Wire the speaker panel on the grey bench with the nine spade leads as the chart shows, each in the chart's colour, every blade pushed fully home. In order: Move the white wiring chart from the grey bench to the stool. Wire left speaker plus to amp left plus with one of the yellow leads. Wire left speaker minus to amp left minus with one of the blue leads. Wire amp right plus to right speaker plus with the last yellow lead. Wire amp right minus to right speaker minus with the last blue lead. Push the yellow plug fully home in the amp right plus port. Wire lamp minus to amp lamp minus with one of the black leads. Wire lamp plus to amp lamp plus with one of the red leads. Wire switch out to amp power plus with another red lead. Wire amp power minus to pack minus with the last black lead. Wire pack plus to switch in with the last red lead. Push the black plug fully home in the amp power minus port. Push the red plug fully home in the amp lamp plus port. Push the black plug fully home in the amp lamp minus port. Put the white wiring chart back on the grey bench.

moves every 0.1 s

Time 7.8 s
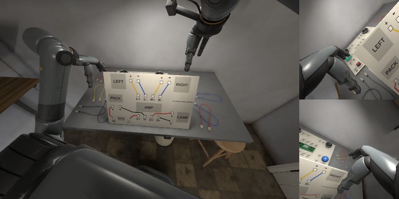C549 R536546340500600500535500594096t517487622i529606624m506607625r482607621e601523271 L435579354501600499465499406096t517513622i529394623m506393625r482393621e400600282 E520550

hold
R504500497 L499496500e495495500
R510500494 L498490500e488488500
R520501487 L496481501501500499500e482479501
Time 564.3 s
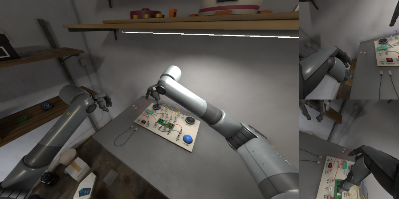C535 R506592373500600498446502584071t517487622i529605624m506544575r487540567e584579299 L438597365517598513499513401022t516473623i525434625m506434624r487460566e395601270 E500536

R498499498 B470498568
L501499499 B471498564
B475499552
L502500501 B482499538
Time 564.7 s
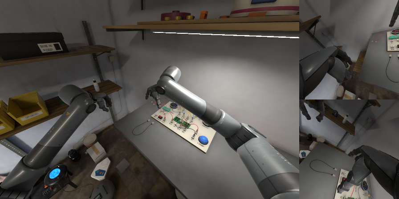C535 R506591373501600499446502584071t517487622i529605624m506544575r487540567e584579301 L438597366517598514499514401022t516473623i525434625m506434624r487460566e395601269 E500536

R503501501 B490500522
L503501503500500500500
R503502503
hold
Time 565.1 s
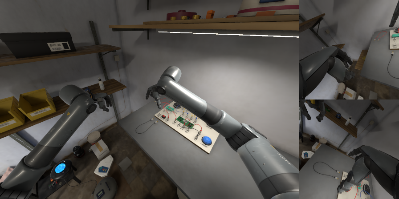C535 R506592373500600498446502584071t517487622i529605624m506544575r487540567e582579300 L438597365517598514499514401022t516473623i525434625m506434624r487460566e394601265 E500536

hold
hold
hold
hold
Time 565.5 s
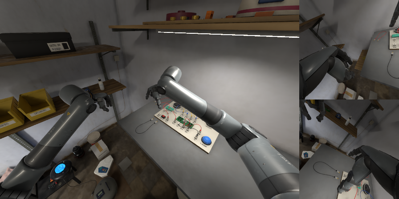C535 R506591373500600499446501584071t517487622i529605624m506544575r487540567e583579300 L438597366517598514499514401022t516473623i525434625m506434624r487460566e394601266 E500536

hold
hold
hold
hold
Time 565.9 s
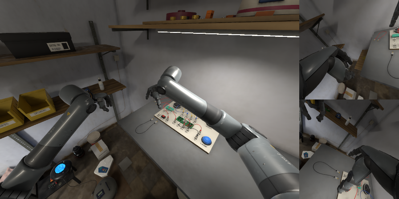C535 R506592373500600498446502584071t517487622i529605624m506544575r487540567e582579300 L438597365517598514499514401022t516473623i525434625m506434624r487460566e394601266 E500536

hold
hold
hold
hold
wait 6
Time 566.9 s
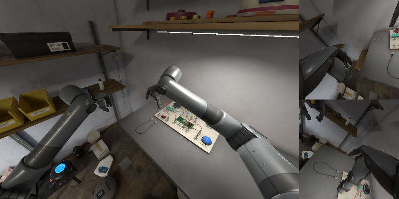C535 R506592373500600498446502584071t517487622i529605624m506544575r487540567e582579300 L438597365517598514499514401022t516473623i525434625m506434624r487460566e394601266 E500536

hold
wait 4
R500506502501501499500t500511502i500497501
R500515506503502497500t500516501i499491501
R499527511504504495500t500517496i499488501
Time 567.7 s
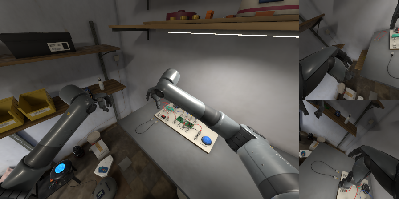C535 R506596375503600501448501586055t517500623i528598625m506544575r487540567e582580300 L438597366517598514499514401022t516473623i525434625m506434624r487460566e394601266 E500536

R498537515506505494500t500513491i499488498
R497548519508506492500t500513486i499489493
R498554522510507491500t500511488i499488486
R497557522510508491500t500511493i499489486
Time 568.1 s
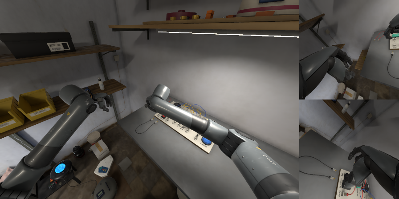C535 R506617384516598511457497590029t517516609i527581614m506544575r487540567e577586299 L438597365517598514499514401022t516473623i525434625m506434624r487460566e394601266 E500536

R497556521510507491500t500510497i499490491
R498551517508506493500t500505499i499489497
R499547512506504495500t500502500i500495500
R499538507504503497500i500495500e488509497
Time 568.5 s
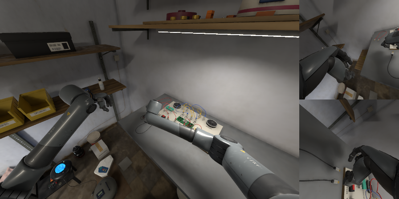C535 R506638391527595518464493593018t517523607i526570609m506544575r487540567e569592298 L438597365517598514499514401022t516473623i525434625m506434624r487460566e394601266 E500536

R499529504i500496500
R500519502t500501500
R500513500501500500500t500503500
Rt500503499i500497499m500500499r500500499
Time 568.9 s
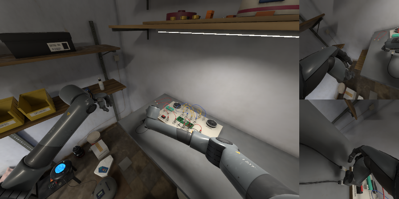C535 R505646391528594519464491593014t518525608i526566609m506544575r487540567e566595297 L438597365517598514499514401022t516473623i525434625m506434624r487460566e394601266 E500536

Rt500501500i500499500r500500499
R501500500t500501499i500498499
Rt500501500i500501500r500500501
Rr500500501
hold
Ri500501501
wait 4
R500501500
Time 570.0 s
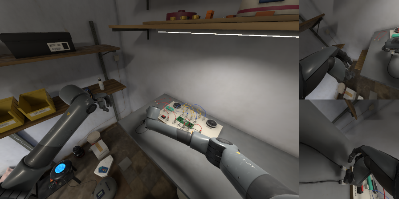C535 R506646391528594520464491593012t518527607i526566609m506544574r487540567e566595297 L438597365517598514499514401022t516473623i525434625m506434624r487460566e394601266 E500536

R501503499
R500505499
R500506499500499500500
R500506500
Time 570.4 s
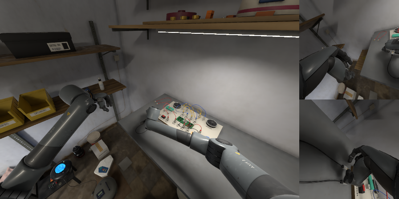C535 R506648391528594520464491593012t518527607i526566609m506544574r487540567e566596297 L438597365517598514499514401022t516473623i525434625m506434624r487460566e394601266 E500536

R500505500
R500505499
R500505499
R500505500
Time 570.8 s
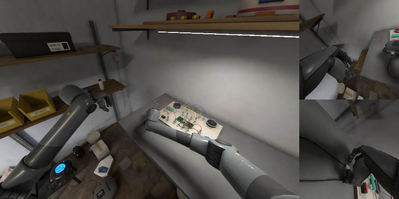C535 R506650391528594520464491593012t518527607i526566609m506544574r487540567e565596296 L438597365517598514499514401022t516473623i525434625m506434624r487460566e394601266 E500536

R500505500
R500505500
R500500500t500499501
R501499500
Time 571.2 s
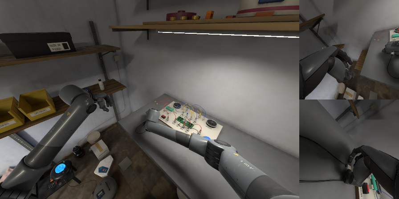C535 R506651391528594520464491593012t517527607i526566609m506544574r487540567e565597296 L438597366517598514499514401022t516473623i525434625m506434624r487460566e394601266 E500536

hold
R501500500
hold
hold
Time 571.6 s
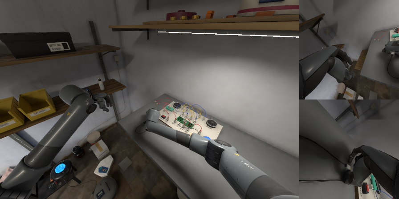C535 R506651391528594520464491593013t517526608i526566609m506544574r487540567e565597296 L438597366517598514499514401022t516473623i525434625m506434624r487460566e394601266 E500536

Rt500503500i500497500
Rt500505500i499495500
Ri499495500
Ri499495500
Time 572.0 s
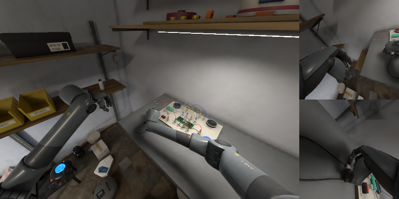C535 R506651391528594520464491593006t517530608i525561609m506544574r487540567e565597296 L438597366517598514499514401022t516473623i525434625m506434624r487460566e394601266 E500536

Rt500502500i499495500
Ri499494500
Rt500502500i499494500
Rt500503500i499494500
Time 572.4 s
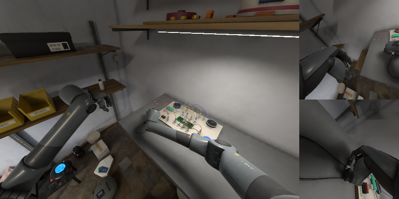C535 R506651391528594520464491593001t517532608i525555610m506544574r487540567e565597296 L438597365517598514499514401022t516473623i525434625m506434624r487460566e394601266 E500536

Rt500500499i500499499
Rt501502498i500498497r500500499
R501501500t501504498i500496497m500500497r500500497
R501501500
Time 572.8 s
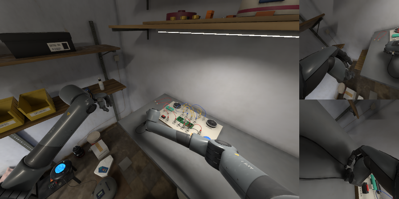C535 R506651391528594520464491593001t517532607i525554609m506544573r487540565e565597296 L438597365517598514499514401022t516473623i525434625m506434624r487460566e394601266 E500536

Rm500500497r500500497
R500502500500500499500m500500497r500500497
Rm500500497r500500497
Rm500500497r500500497
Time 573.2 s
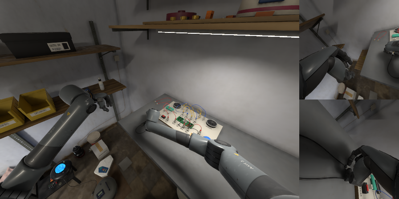C535 R506651391528594520464491593001t517532607i525554609m506544569r487540561e565597296 L438597366517598514499514401022t516473623i525434625m506434624r487460566e394601266 E500536

R501501500
Rm500500497r500501498
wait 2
R500499500m500501499r500501499 Lt501503501i500497500m500496501
R500497500
